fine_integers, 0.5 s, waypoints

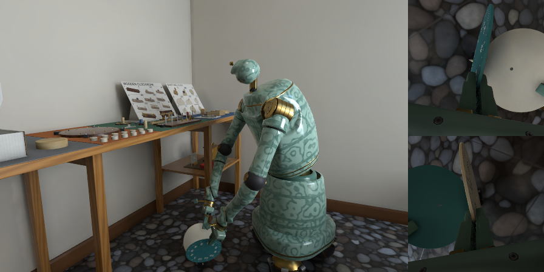R 498 -87 201, 30 39 -87, 9 -92 -38, 3. L 482 69 200, 37 -32 -87, 9 -92 37, 3. Base. Camera 644 1308 983, -11 -98 -17, -99 11 -2
49840,-8654,20057,-27072,-340,-4367,342,48173,6921,19982,27275,2202,5013,343,0,0,0

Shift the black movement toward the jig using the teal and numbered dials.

49769,-7937,20185,-27086,-288,-4398,0,48305,6223,20101,27350,2070,4958,0,8,-3,0
